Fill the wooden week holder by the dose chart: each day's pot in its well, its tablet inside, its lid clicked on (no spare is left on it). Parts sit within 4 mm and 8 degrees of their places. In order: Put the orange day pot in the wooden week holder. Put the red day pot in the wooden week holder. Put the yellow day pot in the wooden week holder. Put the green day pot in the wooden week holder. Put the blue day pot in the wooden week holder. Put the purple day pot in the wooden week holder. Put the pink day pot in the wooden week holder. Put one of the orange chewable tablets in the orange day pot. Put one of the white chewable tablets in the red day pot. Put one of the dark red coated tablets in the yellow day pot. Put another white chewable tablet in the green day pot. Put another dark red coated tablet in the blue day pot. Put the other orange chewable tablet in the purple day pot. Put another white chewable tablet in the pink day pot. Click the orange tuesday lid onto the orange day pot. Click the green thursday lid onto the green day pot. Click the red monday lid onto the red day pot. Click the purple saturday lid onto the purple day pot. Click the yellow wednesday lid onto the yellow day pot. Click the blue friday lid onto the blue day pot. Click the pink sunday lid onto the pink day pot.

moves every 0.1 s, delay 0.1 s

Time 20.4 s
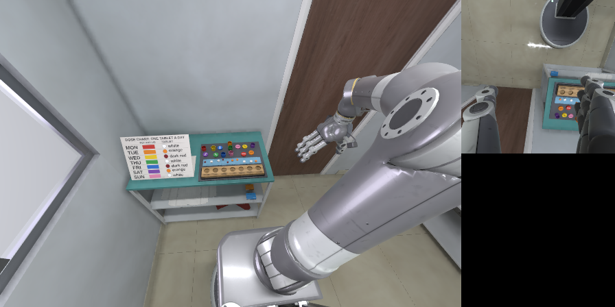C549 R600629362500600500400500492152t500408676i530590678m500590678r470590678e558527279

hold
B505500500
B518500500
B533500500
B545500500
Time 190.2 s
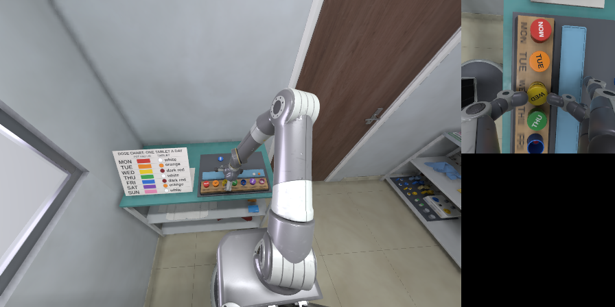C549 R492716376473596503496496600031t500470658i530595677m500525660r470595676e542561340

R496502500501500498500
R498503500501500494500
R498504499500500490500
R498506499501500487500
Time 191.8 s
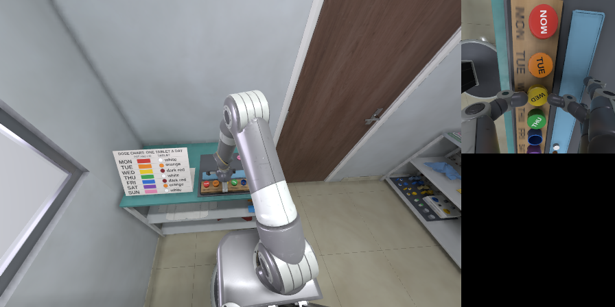C549 R491718376499600505495495600033t500470657i530595677m500526659r470595676e510559335

Rt500494501i500509496m500506501r500509496
Ri500517491m500506502r500519490
Rt500498501i500521487m500504501r500522486
Ri500516488r500518487
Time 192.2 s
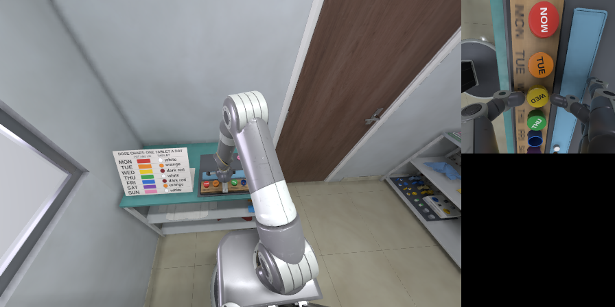C549 R491719376500600505495495600044t500465657i530603673m500532660r470603672e509560335

R500496501i500513490r500511491
R500491502i500509492r500508494
R499487508i500506495r500505496
R497486516i500502498
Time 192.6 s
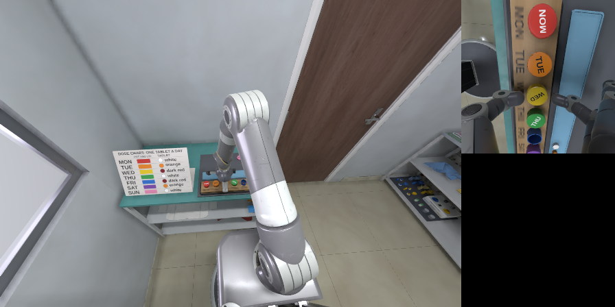C549 R491717376500600505495495600046t500464658i530622659m500534660r470622659e510559334

R495491528i500505496
R494497538
R493500543i500503497
R492500546
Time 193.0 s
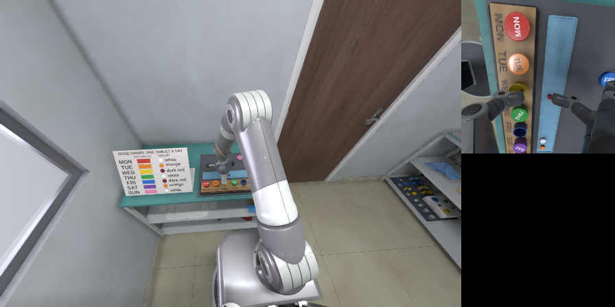C549 R490713388500600505495495600046t500464658i530624658m500534660r470624657e512560337

R492500547
R492500548
R492502548
R492504546
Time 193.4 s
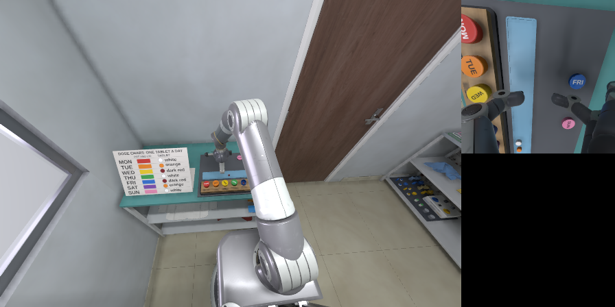C549 R486713409500600505495495600046t500464658i530625657m500534660r470624657e512571344

R493509542
R494513536
R496512525
R497508515
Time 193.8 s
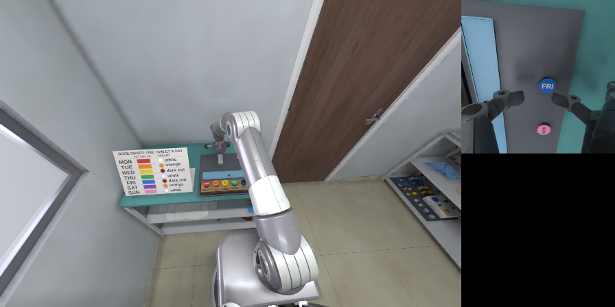C549 R483717428500600504495496600046t500464658i530625657m500534660r470624657e511587352

R499504506
R500501501
hold
hold
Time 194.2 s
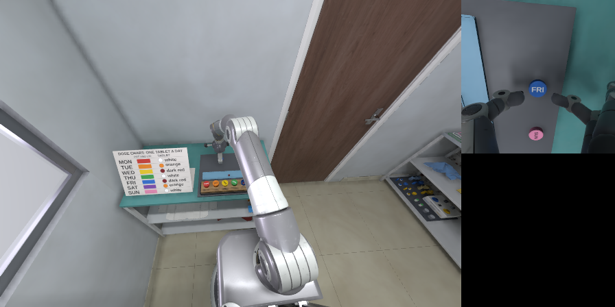C549 R483719432500600505495495600046t500464658i530625657m500534660r470624657e510592353

hold
R500508501
R500515501t500503500m500496500
R500516501t500504500m500495500
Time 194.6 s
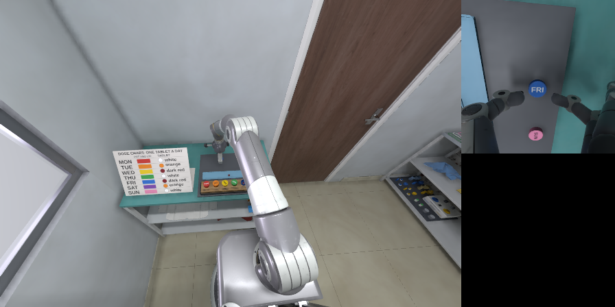C549 R483720432500600505495495600046t500464658i530625657m500534660r470624657e510592354

R500512501m500495500
R500507500t500506500m500495500
Rm500495500
Rt500505500m500495500
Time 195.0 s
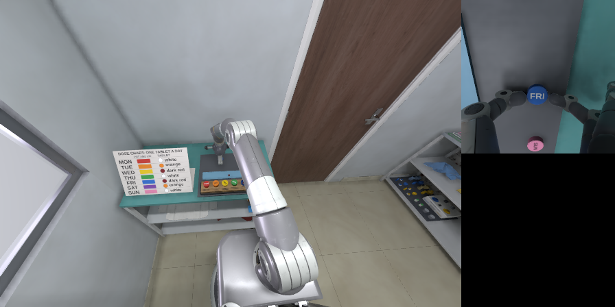C549 R483726432500600505495495600037t500468658i530625657m500528660r470624657e510597355

R500500500t500499500m500499500
Rt500501499i500497503m500495498r500497502
Rt500501498i500494505r500495504
Rt500503499i500494505m500494498r500494505
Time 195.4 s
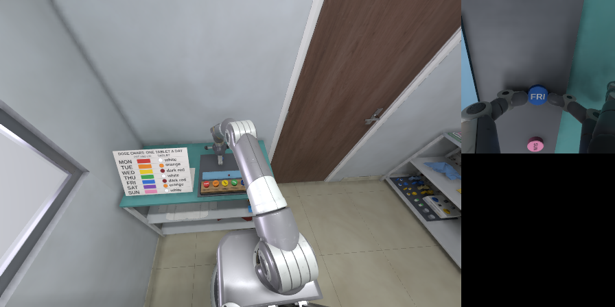C549 R483726432500600505495495600033t500470658i530625657m500526660r470624658e510597355

R501496499t500503499r500495504
R502489498i500496503m500495498r500496503
R505480494t500504499m500494498r500497502
R510474487t500505498i500496503m500493497r500497502
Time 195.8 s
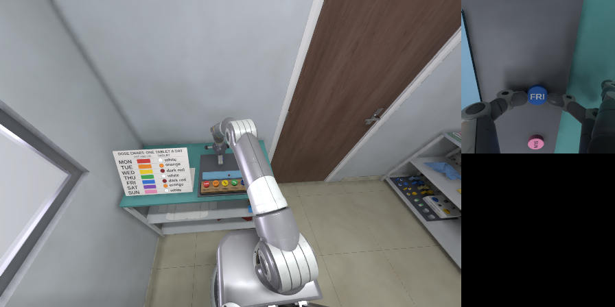C549 R483724432500600505495495600032t500470658i530618662m500525660r470617663e510595354

R517472477i500496503r500497503
R524475469t500506498i500496503m500491497r500496503
R527484465i500496503r500496503
R528493463t500507498i500496503m500490496
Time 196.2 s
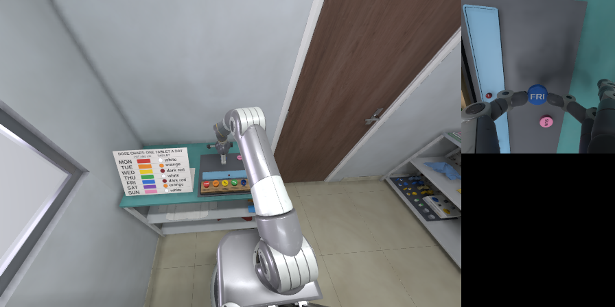C549 R490713422499600506494494600032t500470658i530614666m500525660r470614666e515577349

R530498461t500507497i500496502m500489495r500497502
R530500461t500508497i500497502m500488495r500496502
R530500462i500497502m500487494r500496503
R529500462t500509496i500497502m500486494r500496502
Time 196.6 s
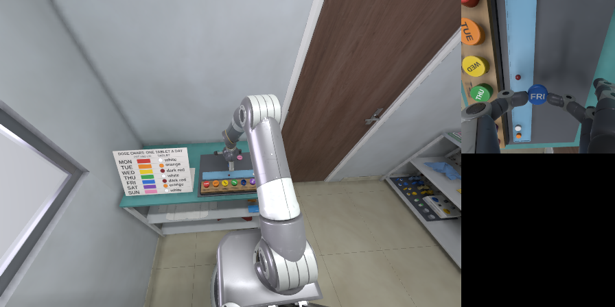C549 R503711405499600506495494600031t500471658i530609669m500525660r470610668e521564342

R529500461
R528500462t500510496i500497502m500485493r500496502
R526500466i500496502m500484492r500497502
R522500471
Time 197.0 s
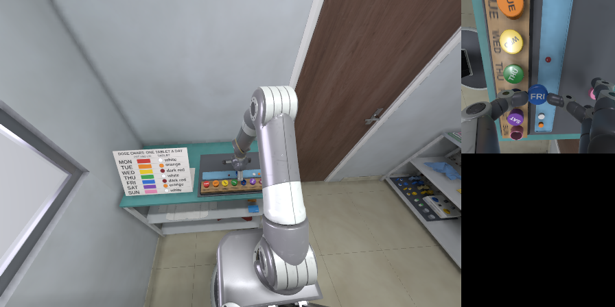C549 R515711388499600506495494600031t500471658i530606671m500525660r470605671e528556336

R515500480t500511495i500496502m500482492r500496502
R510500488i500496502m500482491r500496502
R504500494
Rt500513494i500496502m500480490r500497502
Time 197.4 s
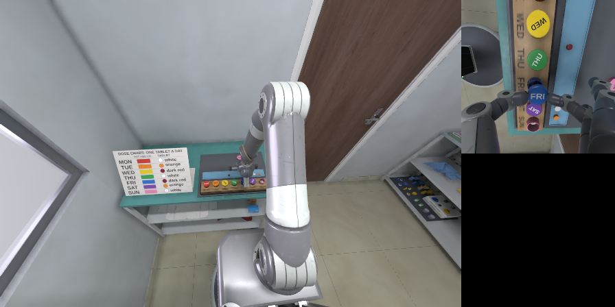C549 R523711378499600506495494600031t500471658i530602673m500525661r470601673e531552333

Ri500496502m500479490r500496502
hold
hold
R501505500499500506500i500498501r500498501
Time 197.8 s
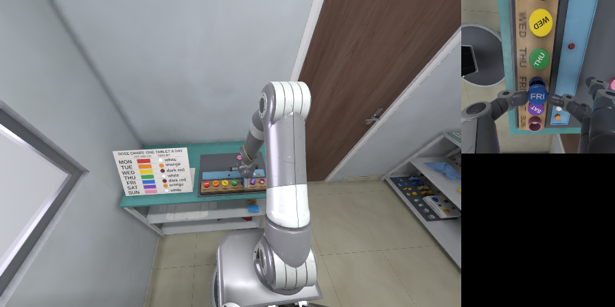C549 R523711377500600505495495600031t500471659i530597675m500525661r470597675e531552333

R501509500498500512500
R504509501499500515500e559514507
R504508500499500516500e562517504
R501506500499500514500e554517501
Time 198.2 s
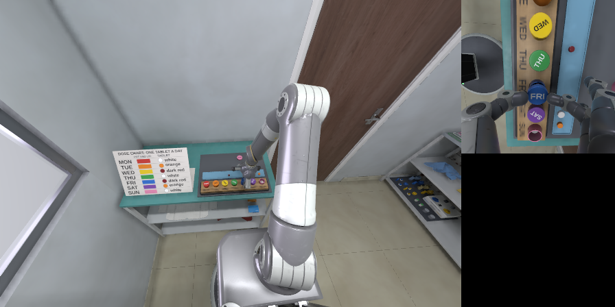C549 R523714377486599504495495600032t500471659i530596676m500526661r470595676e547556335

R500504501500501508500e531512500
R499503501e511505501
R496502499500500501500e502502502
R495501499500500499500e492499502
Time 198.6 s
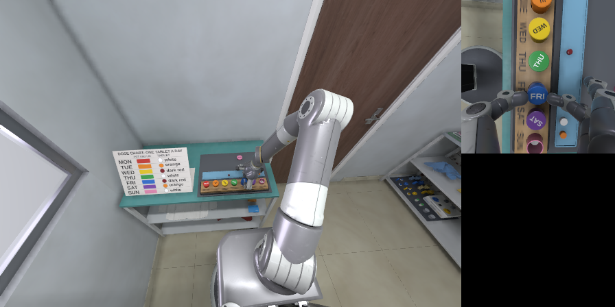C549 R523716378474596503496495600032t500471659i530596676m500526661r470595676e561560336

R497502500501500495500e475495503
R498504500501500491500
R498506499500500488500
R499506500501500486500e442496503
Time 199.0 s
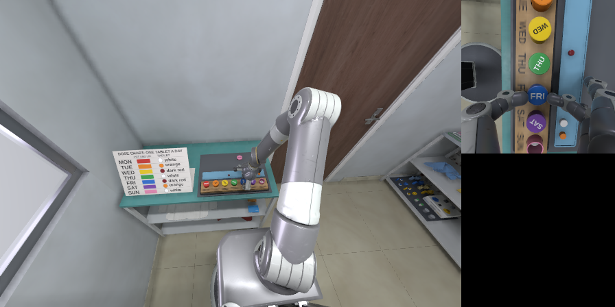C549 R521717378480598504496495600032t500471659i530596676m500526661r470595676e551559337

R499508500501500487500e448501502
R500511500501500490500
R500511500500500494500
hold
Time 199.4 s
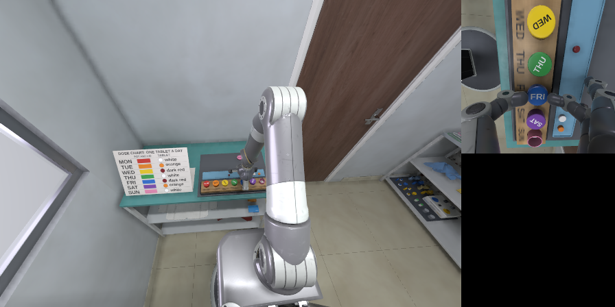C549 R521718378497600505495495600032t500470658i530596676m500526660r470595676e531557338

hold
R501506500t500509497m500486495
R501504500t500502499m500496499
Rt500499500m500501500
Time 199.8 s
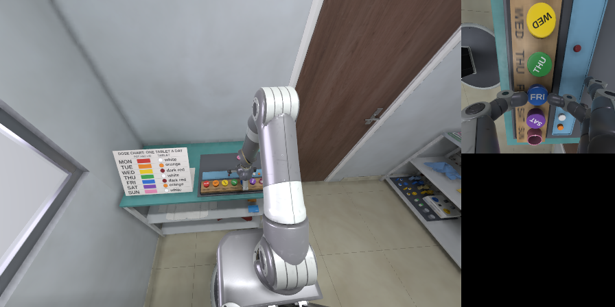C549 R521718378499600505495495600032t500470657i530596676m500526660r470595676e528557338

Rt500497500m500502500
Rt500496501m500504501
Rt500494501i500504498m500506501r500504498
Rt500494501i500516491m500507501r500516491
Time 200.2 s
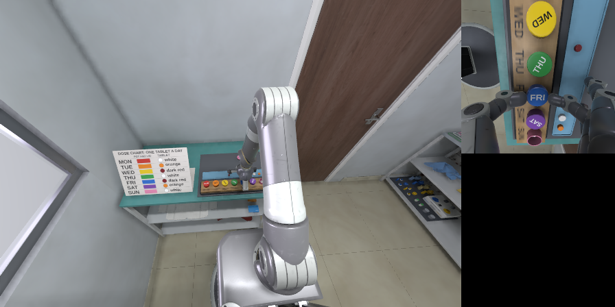C549 R521718378499600505495495600036t500468657i530596676m500528659r470595676e528558338

Rt500497500i500519489r500517491
R500499500t500499500i500519488m500502500r500516490
R500495500t500501500i500515489r500515489
R500491501i500510492m500499500r500511491
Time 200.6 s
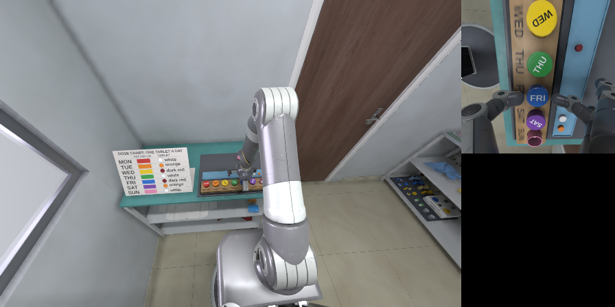C549 R521719378499600505495495600047t500463658i530614666m500534660r470612667e528558338

R500487508i500506495r500509493
R499486517i500503497
R498491528
R497497538i500501499
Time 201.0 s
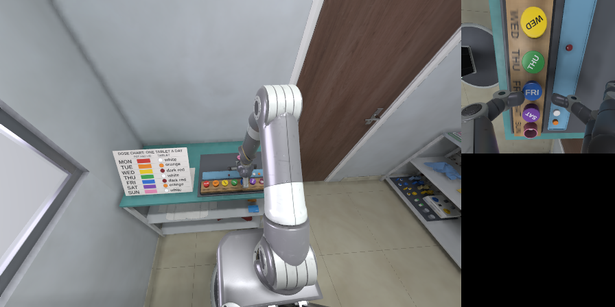C549 R521713382499600505495495600046t500464658i530624658m500533660r470624658e529555336

R497500544
R498500548
R498500549
R497501548
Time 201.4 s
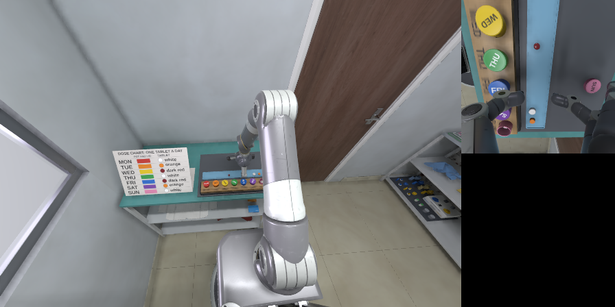C549 R520713400499600504495496600045t500464658i530625657m500533660r470624657e530562342

R497502548
R497504547
R497509543
R498514537
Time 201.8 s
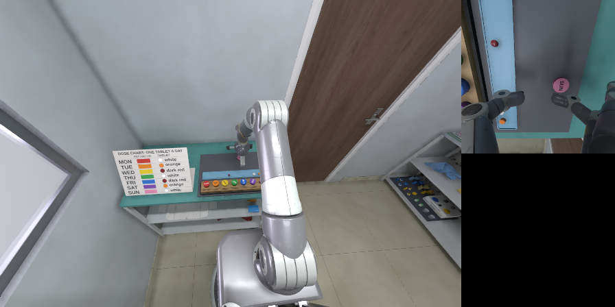C549 R519714422499600504495496600045t500464658i530625657m500533660r470624657e529575350

R499513526
R499508515
R499503507
R500501502
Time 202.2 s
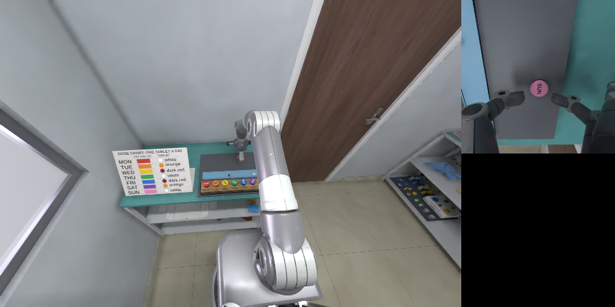C549 R519719434499600504495496600045t500464658i530625657m500533660r470624657e529587355

hold
hold
hold
R500508500
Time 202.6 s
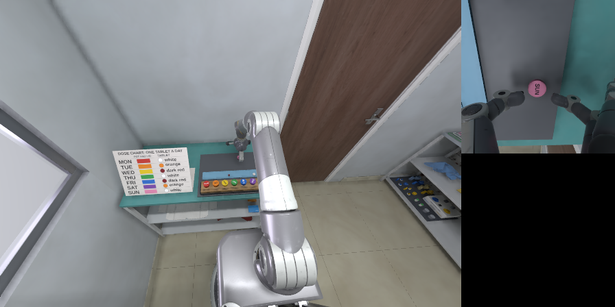C549 R519719435499600505495495600045t500464658i530625657m500533660r470624657e529588355

R500516500t500502500m500496500
R500516500t500503500m500495500
R500511500m500495500
R500506500t500506500m500495500
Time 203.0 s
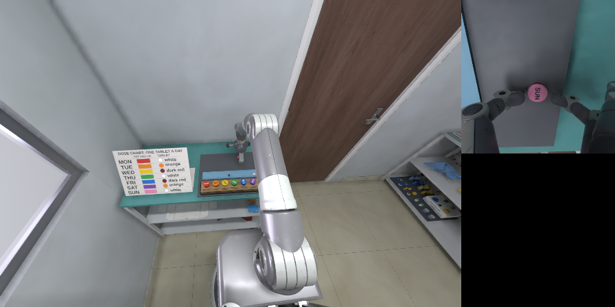C549 R519724434499600504495495600041t500466658i530625657m500530660r470624657e529591356

R500503500m500495500
Rt500505500m500495500
Rt500499500m500499500
Rt500502499i500497502m500495498r500498501
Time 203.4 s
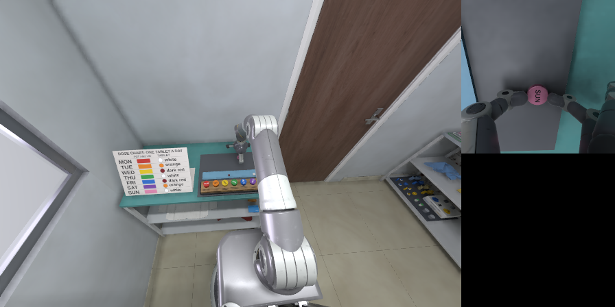C549 R519726435499600505495495600033t500470658i530625657m500526661r470624657e528592357

Ri500495504r500497503
R500500500t500503499i500494505m500494498r500495504
R500496500r500494505
R501490498i500496504r500497502
R504480493t500504498i500496503m500494497r500502498
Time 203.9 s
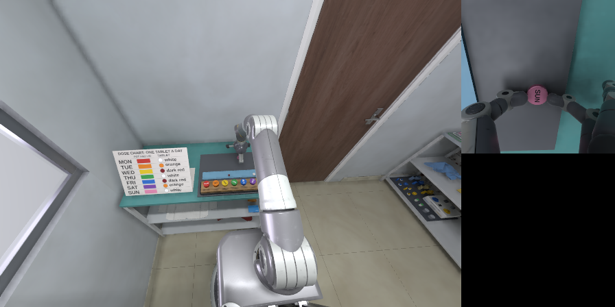C549 R519725435499600505495495600032t500470658i530619661m500525660r470617663e528592357

R509473487t500505498i500496503m500492497r500504497
R515472477500500499500i500498501
R520476469t500506498i500496502m500491497r500503498
R523484464i500495503m500490496
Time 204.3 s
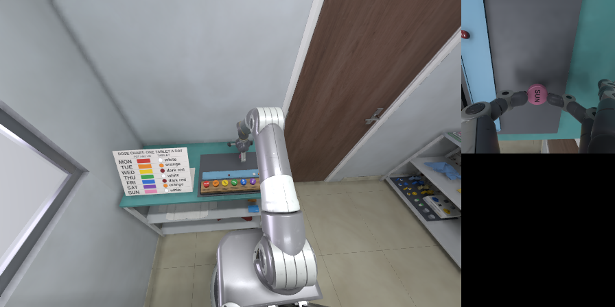C549 R522715428500600505495495600032t500470658i530615665m500525660r470616664e531579352

R525493461t500507497i500495503m500489495r500499501
R525498460
R525500461t500508496i500497502m500487494r500498502
R525500461t500509496i500496503m500486494r500497502
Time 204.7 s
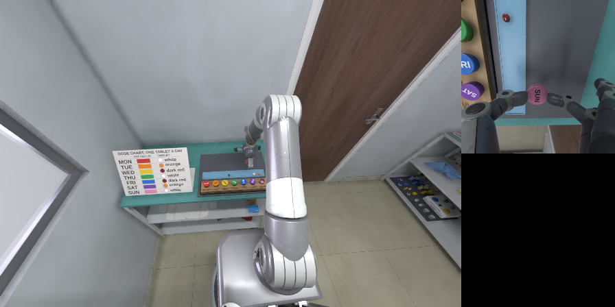C549 R533711411500600506495494600032t500470658i530610668m500525660r470617664e537566344

R526500461
R526500461t500510496i500496503m500485493r500498502
R525500461i500496502m500484493r500495503
R522500465
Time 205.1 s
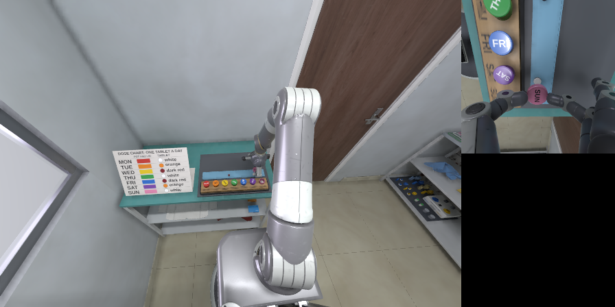C549 R544711394500600506495494600032t500470658i530606671m500525660r470614666e543558337

R519500470t500511495i500496502m500483492r500495503
R513500479m500482491r500494503
R508500487t500512494i500496502m500481491r500493504
Rt500513494r500493504
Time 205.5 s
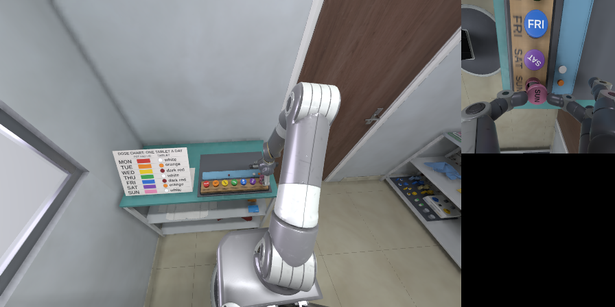C549 R552710381500600506495494600032t500470658i530602673m500525660r470607670e549553333

R501500499i500496502m500480490r500493504
hold
Ri500497502m500479490r500496502
hold
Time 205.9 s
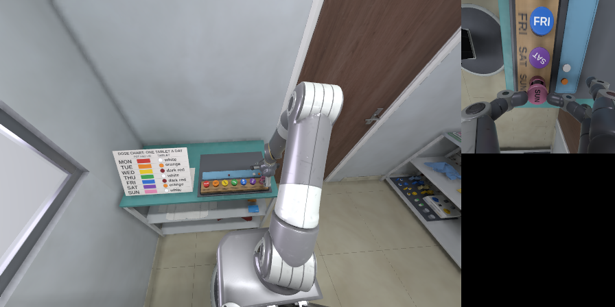C549 R553711379500600505495495600032t500470658i530598675m500525660r470599675e549553332

Ri500498501r500497501
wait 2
R501504500500500507500
R502509501499500514500e550513499
R505510501499500518500e556518497
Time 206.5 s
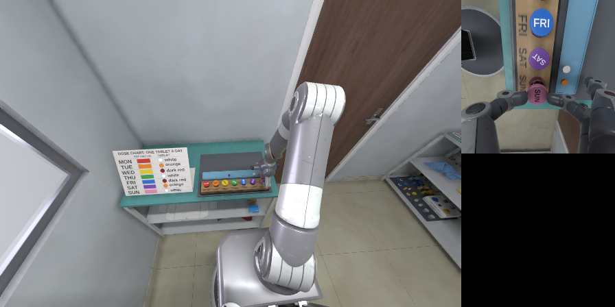C549 R553711379496600505495495600032t500470659i530595676m500525661r470595676e555554332

R503509501499500519500
R500506500499500513500
R500504500500500506500
R496502500
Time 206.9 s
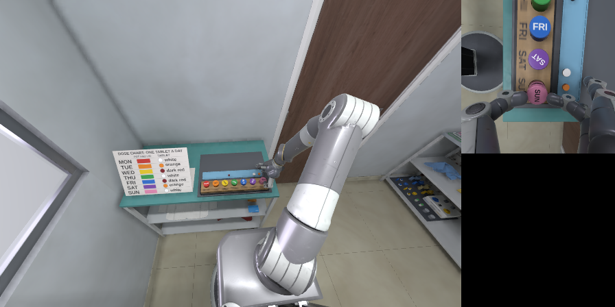C549 R553715379474596503496496600032t500470659i530595676m500525661r470595676e574561330

R495501500
R496502499501500497500
R498503499501500492500
R498505500501500487500
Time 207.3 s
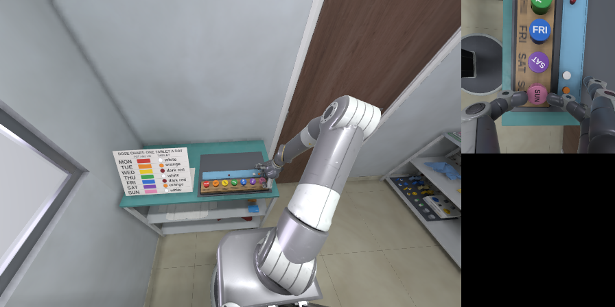C549 R552716379474596504496495600032t500470659i530595676m500525661r470595676e574562331

R497507500501500485500e449493515
R498508500501500486500e451497514
R500510500500500489500e458502512
R500510501500500493500e471505510
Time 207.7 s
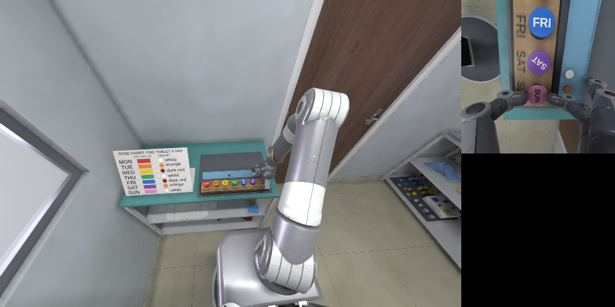C549 R552718380493600505495494600032t500470658i530595676m500525661r470595676e556558336

R501509501500500496500e486505507
R501509500
hold
Ri500499500m500480491r500499500
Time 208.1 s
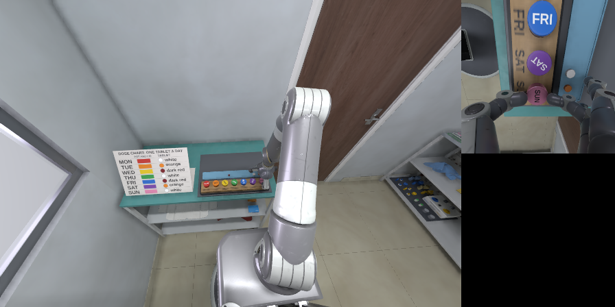C549 R552718380500600505495495600033t500469657i530595676m500525660r470595676e548558338

R501507500t500506498m500490496
R501505500t500499500i500501500m500499500r500501500
R501504500t500498500i500501500m500501500r500501500
Rt500497500m500503500
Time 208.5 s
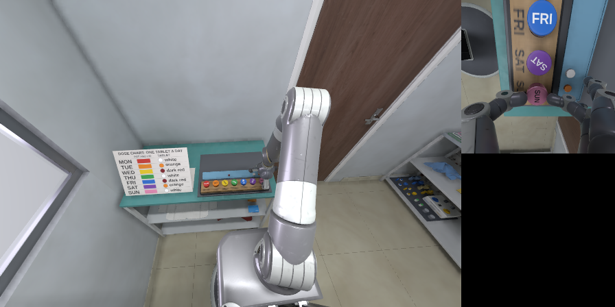C549 R552718380500600505495495600033t500469657i530595676m500525659r470595676e548558337

Rt500496501m500505501
Rt500494501i500509495m500508501r500509495
Rt500495502i500517491m500508501r500517491
Rt500499500i500520487m500504500r500520488
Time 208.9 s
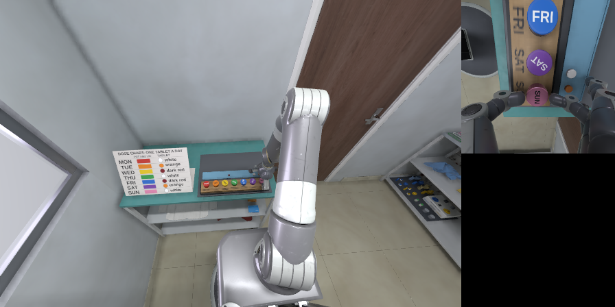C549 R552719379500600505495495600043t500464657i530599674m500531660r470599674e548559338

Rt500499500i500516489m500502500r500517488
R500496500t500497507i500511491m500509513r500513490
R500491500t500487517i500510493m500516518r500509493
R500482500t500487517r500506495
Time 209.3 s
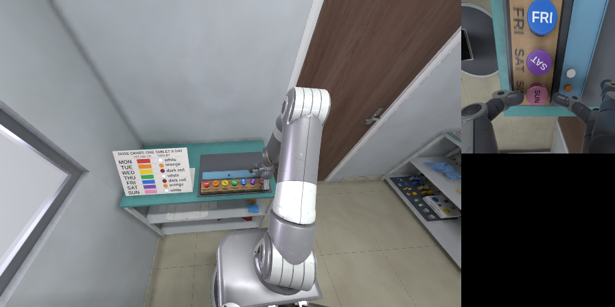C549 R552718379500600505495495600055t500461661i530619661m500540668r470621660e548558337

R499474500i500504497
R498469501t500496504
R496468504
R495468506499500500500t500500498
